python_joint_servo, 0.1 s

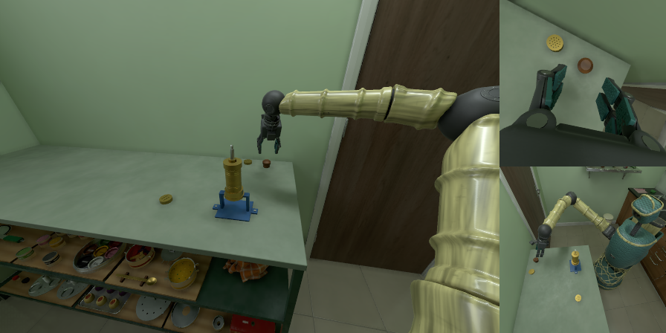R joints 140 50 51 101 97 74 62, 801 -346 132, 40 -13 -91, -32 -95 0, 64. Torso joints 395. Base. Head -19 28. Camera 137 -30 422, 84 -28 -47, -32 -95 0
arm.servo_j([2.437, 0.866, 0.889, 1.768, 1.701, 1.294, 1.089])
arm.gripper.move(0.064)
torso.move(0.395)
base.move(0.000, 0.000, 0.000)
head.move(-0.327, 0.488)

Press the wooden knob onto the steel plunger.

arm.servo_j([2.386, 0.905, 0.877, 1.771, 1.613, 1.171, 0.990])
head.move(-0.325, 0.488)
